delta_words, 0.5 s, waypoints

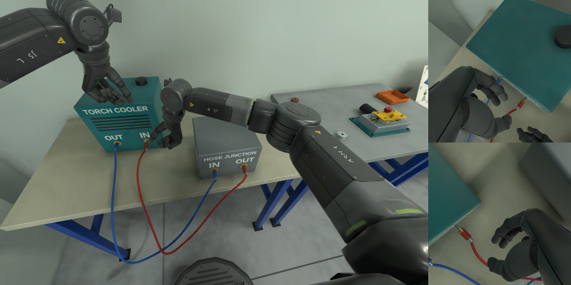R -206 436 413, -80 57 -19, 51 81 29, 21, tips 15 28 125, 24 65 125, 7 65 125, -10 40 66, -21 39 59. L -270 278 439, 35 93 9, 91 -31 -28, 22, tips 15 -28 125, 24 -65 126, 6 -65 126, -10 -41 66, -21 -39 60. Base. Head -9 46. Camera 561, 0 73 68, 100 0 0

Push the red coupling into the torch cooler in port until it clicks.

R left 24 down 55 away 25 tipnear 8 cw 14 tipleft 14 open 1t500500500m500501501r500500500l500500500 L left 15 down 5 away 100 tipaway 1 cw 7 tipleft 20 open 1t500500500i500499500m500500500r500500500l500500500 B500500500
